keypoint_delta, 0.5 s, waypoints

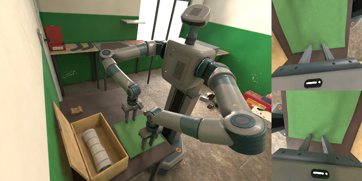R 36 723 645, 0 100 -1, -87 0 -49, 45. L 144 723 454, 0 100 0, 87 0 50, 45. Base. Camera 739, 6 58 81, 99 -10 0

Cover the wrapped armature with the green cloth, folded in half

R497504500477500486525500513 L499504499475501487522500514 B500500500
